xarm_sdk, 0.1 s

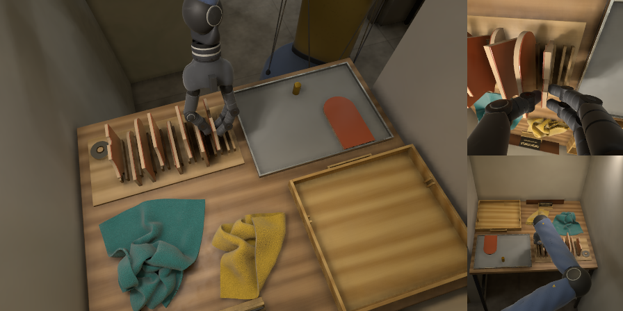R 896 6 93, 33 20 -92, -73 67 -12, 7, tips 0 -16 177, 15 14 178, -15 14 178. Base. Camera 1184 265 711, -36 -25 -90, -52 85 -3
arm.set_servo_cartesian([895.5, 6.3, 93.2, -172.5, 21.4, -129.6])
arm.set_gripper_position(41)
arm.move_thumb(0.0, -16.0, 176.7)
arm.move_index(15.2, 14.3, 178.3)
arm.move_middle(-15.2, 13.5, 178.4)
base.move(0.0, 0.0, 0.0)

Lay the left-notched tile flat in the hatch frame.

arm.set_servo_cartesian([895.5, 6.3, 93.3, -172.5, 21.4, -129.6])
arm.set_gripper_position(21)
arm.move_thumb(0.0, -14.3, 176.2)
arm.move_index(15.2, 11.4, 178.0)
arm.move_middle(-15.2, 8.4, 178.3)
